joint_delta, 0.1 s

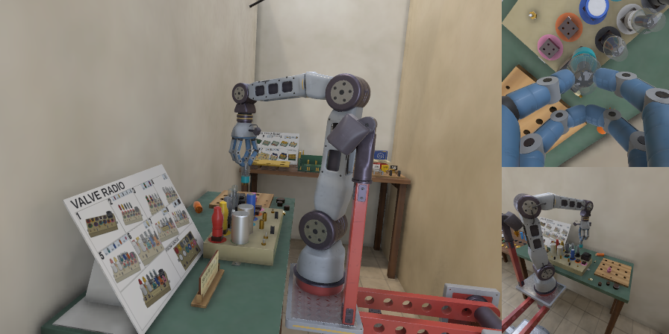R joints 27 -11 108 0 83 -74, 622 -153 229, 0 -1 -100, 67 74 0, 15, tips 18 -16 145, 18 15 145, -18 4 142, -18 -4 142. Torso joints 217. Base. Camera 407 1028 426, 15 -97 -18, -99 -16 4

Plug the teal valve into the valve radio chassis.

R409461500504545495485t500536476i500450460m500460465r500541464 B500500500
